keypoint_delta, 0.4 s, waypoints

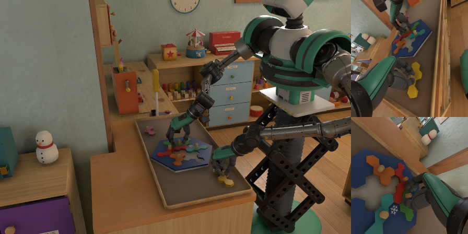R 3 666 1146, -5 99 14, -99 -2 -15, 27, tips 15 26 124, 24 67 126, 6 68 125, -10 41 65, -21 39 59. L 169 670 927, -1 100 2, 80 1 -61, 5, tips 15 -37 124, 24 -57 126, 6 -57 126, -10 -40 63, -21 -39 57. Base. Camera 1485, -1 43 90, 100 2 0

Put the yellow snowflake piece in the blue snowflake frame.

R500487500t500500500i500501500m500500500r500500500l500500501 L500481500496500503504500497t501495499i500502499m500502499r500500498l500500499 B500500500
